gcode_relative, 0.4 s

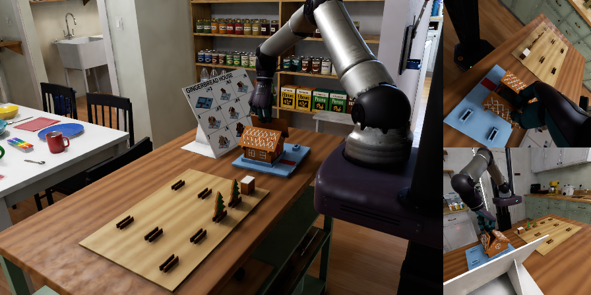R 505 -348 161, 1 -36 -93, -8 93 -36, 3, tips 15 38 124, 24 56 125, 6 55 125, -10 38 59, -21 39 54. Base. Camera -75 803 629, 52 -75 -41, -83 -55 -4

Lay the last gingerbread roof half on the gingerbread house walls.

G91 G1 X0.0 Y-1.5 Z-2.5 A0.0 B0.0 C0.0 S0.0
